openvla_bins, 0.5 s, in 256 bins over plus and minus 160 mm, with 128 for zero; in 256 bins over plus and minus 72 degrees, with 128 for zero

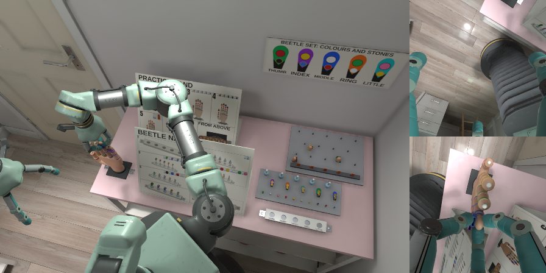R -362 25 1071, 5 49 87, 47 -78 41, 10, tips 0 -15 146, 11 9 146, -8 5 146. L -478 149 828, 8 49 87, 73 -62 28, 142, tips 0 82 147, 71 -41 147, -71 -41 147. Base. Camera 1149, -8 -49 -87

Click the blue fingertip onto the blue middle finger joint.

128 128 128 128 128 128 38 129 113 134 144 141 137 113 136 134 128 128 128 128 128 128 255 128 128 128 128 128 128 128 128 128 128 128 128
